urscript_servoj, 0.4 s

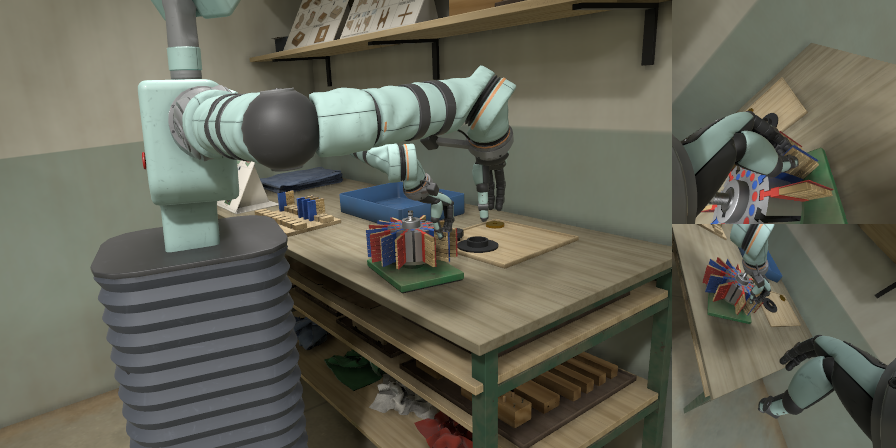R joints 20 90 -14 98 131 -70 -17, 440 -421 1068, 0 1 -100, 71 70 0, 52, tips 13 7 105, 17 72 105, 4 72 105. L joints 83 -2 -81 59 73 -102 140, 513 -125 938, 4 -5 -100, -91 -41 -2, 2, tips 12 -32 104, 17 -47 105, 4 -47 105. Torso joints 317. Base. Camera -17 -1131 1286, 26 93 -27, 95 -29 -8
servoj([0.3434, 1.5677, -0.2483, 1.7128, 2.2878, -1.2290, -0.2913]) # right
rq_move(90) # right
set_thumb([0.013, 0.007, 0.105]) # right
set_index([0.017, 0.072, 0.105]) # right
set_middle([0.004, 0.072, 0.105]) # right
servoj([1.4554, -0.0269, -1.4146, 1.0263, 1.2800, -1.7809, 2.4383]) # left
rq_move(247) # left
set_thumb([0.012, -0.032, 0.104]) # left
set_index([0.017, -0.047, 0.105]) # left
set_middle([0.004, -0.047, 0.105]) # left
set_torso([0.317])
set_base([0.000, 0.000, 0.0000])

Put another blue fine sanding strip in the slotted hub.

servoj([0.3426, 1.5702, -0.2465, 1.7142, 2.2896, -1.2289, -0.2906]) # right
rq_move(88) # right
servoj([1.5153, 0.0092, -1.4130, 1.0824, 1.3615, -1.8251, 2.4674]) # left
rq_move(230) # left
set_thumb([0.012, -0.028, 0.105]) # left
set_index([0.017, -0.049, 0.105]) # left
set_middle([0.004, -0.051, 0.105]) # left
set_base([0.000, 0.000, 0.0001])
